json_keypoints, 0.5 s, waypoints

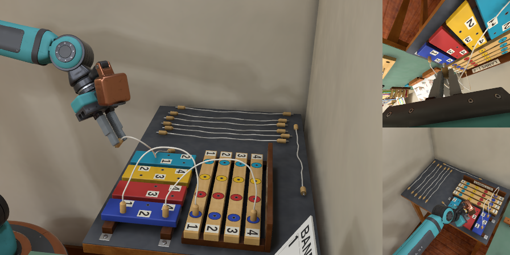R 376 -381 164, 20 -62 -76, 95 31 0, 13. Base. Camera 45 -1278 642, 46 78 -43, 86 -51 0
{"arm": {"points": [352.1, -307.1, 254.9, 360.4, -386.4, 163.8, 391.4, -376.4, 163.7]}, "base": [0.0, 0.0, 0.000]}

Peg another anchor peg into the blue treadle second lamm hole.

{"arm": {"points": [377.2, -397.0, 177.3, 385.0, -489.8, 101.0, 404.6, -486.0, 101.0]}, "base": [0.1, 0.0, 0.000]}
